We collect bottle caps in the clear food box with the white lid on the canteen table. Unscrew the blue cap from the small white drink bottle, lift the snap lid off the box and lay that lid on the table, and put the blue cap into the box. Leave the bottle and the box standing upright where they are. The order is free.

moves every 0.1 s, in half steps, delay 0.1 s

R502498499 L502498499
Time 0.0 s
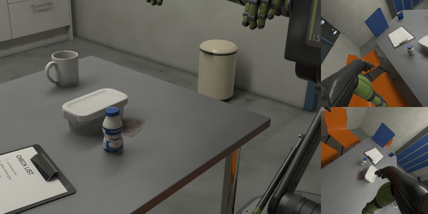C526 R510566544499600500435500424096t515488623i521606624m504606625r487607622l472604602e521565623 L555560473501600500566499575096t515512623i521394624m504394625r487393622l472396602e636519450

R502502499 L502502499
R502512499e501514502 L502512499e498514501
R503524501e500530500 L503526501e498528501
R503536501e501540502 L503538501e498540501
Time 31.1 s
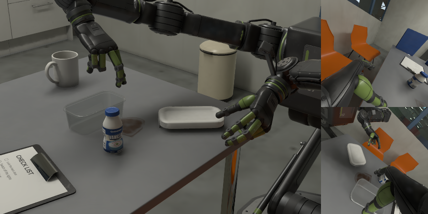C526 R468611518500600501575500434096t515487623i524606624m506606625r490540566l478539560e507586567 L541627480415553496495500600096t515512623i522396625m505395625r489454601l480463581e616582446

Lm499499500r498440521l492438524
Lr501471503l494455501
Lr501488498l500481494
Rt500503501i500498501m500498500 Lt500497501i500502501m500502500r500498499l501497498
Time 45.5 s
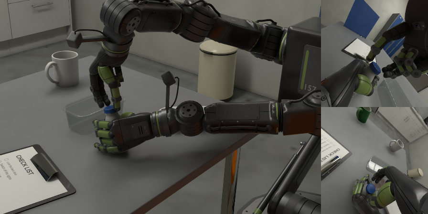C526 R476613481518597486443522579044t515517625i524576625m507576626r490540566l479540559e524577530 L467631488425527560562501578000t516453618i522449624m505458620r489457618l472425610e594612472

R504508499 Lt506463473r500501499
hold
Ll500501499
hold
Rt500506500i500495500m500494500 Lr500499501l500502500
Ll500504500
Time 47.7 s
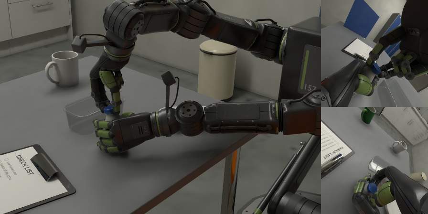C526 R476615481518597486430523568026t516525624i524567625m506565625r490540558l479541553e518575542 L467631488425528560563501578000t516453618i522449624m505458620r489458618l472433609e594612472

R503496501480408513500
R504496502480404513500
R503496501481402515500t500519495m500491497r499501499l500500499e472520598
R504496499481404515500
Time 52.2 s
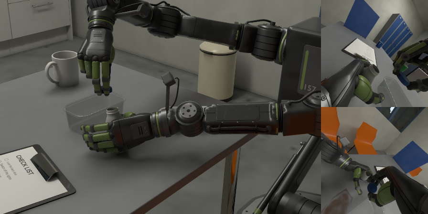C526 R470610497500600493487493401026t515526624i524567625m506566625r490543556l478542551e506593585 L467631488425527560562501578068t515495624i521411625m504413625r487412622l473409608e594612472

R493510526508534504500
R492512527508534504500e507496532
R493514526508534504500
R492516524507536507500
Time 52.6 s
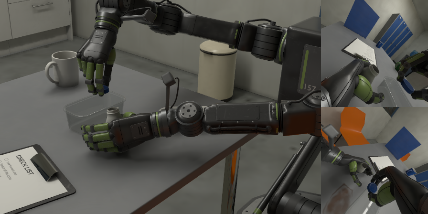C526 R468613503495600499462497408026t515526624i524567625m506566625r490543556l478542551e507592592 L467631488425527560562501578068t515495624i521412625m504412625r487412621l473410609e594612472

R492518524507534507500
R493516522508532504500
R495516521507528503500
R496510515505520504500
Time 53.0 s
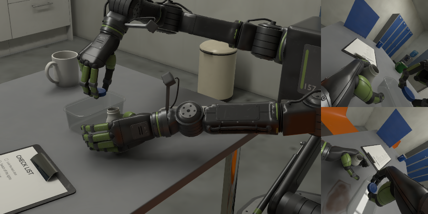C526 R465617508492600505441499419026t515526624i524567625m506566625r490543556l478542551e508593594 L467631488425527560562501578068t515495624i521412625m504412625r487412621l473410609e594612472

R498506511504514502500
hold
hold
hold
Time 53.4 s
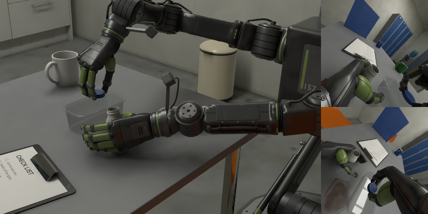C526 R465619510491599507436500423026t515526624i524567625m506566625r490543556l478542551e508593595 L467631488425527560562501578068t515495624i521412625m504412625r487412621l473410609e594612472

hold
hold
hold
R502496499
hold
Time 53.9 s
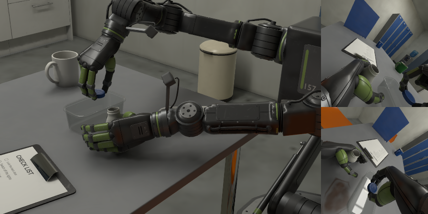C526 R464618509491599507436500423026t515526624i524567625m506566625r490543556l478542551e508593594 L467631488425527560562501578068t515495624i521412625m504412625r487412621l473410609e594612472

hold
hold
R502520499500502500500 L506496498t500504500i500496500m500496500r500496500l500496499
R499544498500504500500 L511496495
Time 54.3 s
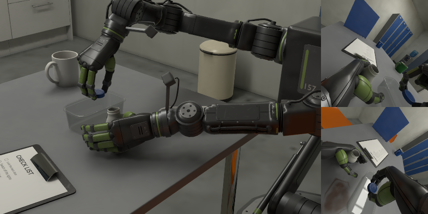C526 R464620509491599507436500424026t515526624i524567625m506566625r490543556l478542551e508593595 L467631488425527560563501578069t515495624i521411625m504411625r487411622l473409609e594612471

R500558500500504500500 L512498492
R502558499 L513498494e505514487
R503550501e502510511 L514496493m500499500r500499500
R501536502 L517496489
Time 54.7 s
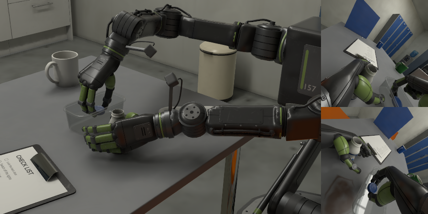C526 R464633509492599508434500425026t515526624i524567625m506566625r490543556l478542551e508597596 L469631486425527560562501578075t515498624i521408625m504408625r487408622l473408608e596615467

R503524501 L518494488
R503522501 L518496488
R503510501 L522496485
L525498483
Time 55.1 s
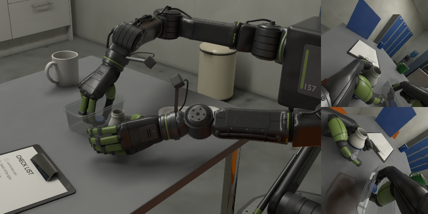C526 R464638509491599507434500425026t515526624i524567625m506566625r490543556l478542551e508598597 L473630484425527560562501578076t515499624i521408625m504408625r487407622l473408608e599616462

L518498488
hold
hold
hold
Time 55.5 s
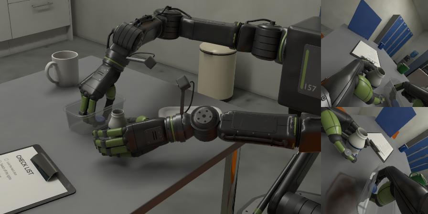C526 R464638509491599507434500425026t515526624i524567625m506566625r490543556l478542551e508598597 L475630482425527560562501578076t515499624i521408625m504408625r487407622l473408608e601616459

Rt501516496i498490497m500492497 L517496489
Rt500507499i499496499m500496499 L532496476
Rt500499500i500501500m500501500 L543492466
R502496499t500498500i500503500m500503500 L546488464498500497500
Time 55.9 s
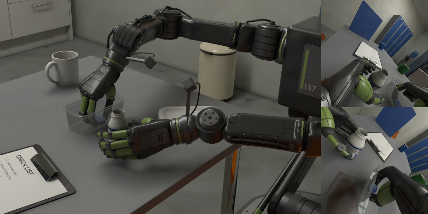C526 R464638509492599507434500425028t514524625i524567625m506566626r490543556l478542551e508598597 L480630478424527560562501578076t515499624i521408625m504408625r487407622l473408608e606617453

R502482499t500496500i500505500m500505500 L551478461496500493500
R502466499t500495500i500507501m500508500r500498504l500499503 L552466460493500490500
R503452501t500496500i500505500m500506500 L550448464491500487500
R505446504t501499500i500502500m500503500r500498507l501498506 L542434469488500486500e529388475
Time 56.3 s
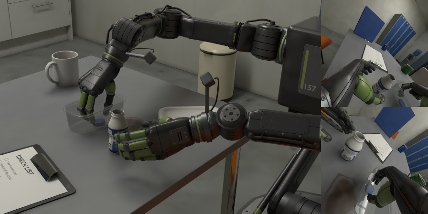C526 R464632509492599507434500425040t514519625i524574626m506574626r490542559l478541553e508597597 L491623469426535558562500579076t515499624i521408625m504408625r487407622l473408608e615606442

R509434506r500500504l501499504 L530440480489502488500
R510420508r500500504l500500503 L520456487492502491500
R510416508l500500502 L512476492
R510420508r500500502e503470493 L505492497499500498500
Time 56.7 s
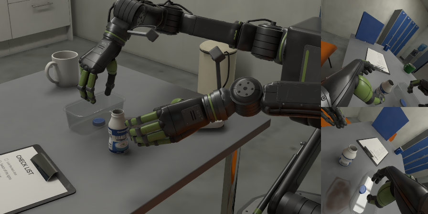C526 R465616511491599507434500425040t515519625i524574625m506575626r490541564l478540558e508593595 L496614465429543556562500578076t515499624i521408625m504408625r487407622l473408608e619590441

R509438506 L503498501
R506456506r500499501l501500501
R504478502r500499501
hold
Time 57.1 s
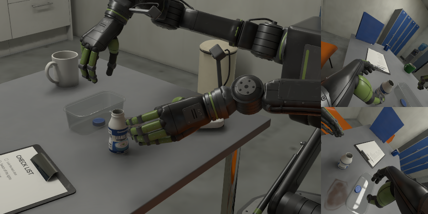C526 R466607512491599507434500425040t515519625i524574625m506575626r490540565l479539559e508589594 L496614465430543556562500578076t515499624i521408625m504408625r487407622l473408608e619589441

R503496501
hold
hold
hold
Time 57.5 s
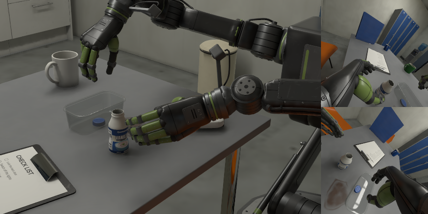C526 R467606512491599508434500425040t515519625i524574625m506575626r490540566l479539559e508589594 L496614466430543556562500578076t515499624i521408625m504408625r487407622l473408608e619589441

hold
hold
hold
hold
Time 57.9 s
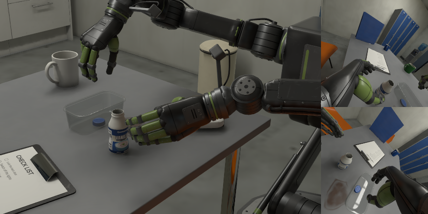C526 R466606512491599508434500425040t515519625i524574625m506575626r490540566l479539559e508589594 L496614466430543556562500578076t515499624i521408625m504408625r487407622l473408608e619589441

hold
hold
hold
hold
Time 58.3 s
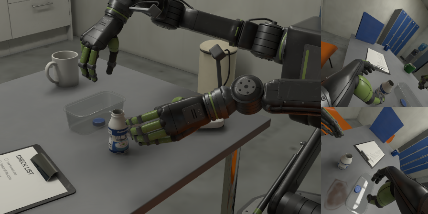C526 R466607512491599508434500425040t515519625i524574625m506575626r490540566l479539559e508589594 L496614466430543556562500578076t515499624i521408625m504408625r487407622l473408608e619589441

hold
hold
hold
hold
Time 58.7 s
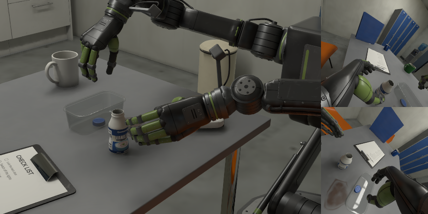C526 R466607512491599508434500425040t515519625i524574625m506575626r490540566l479539559e508589594 L496614466430543556562500578076t515499624i521408625m504408625r487407622l473408608e619589441

done
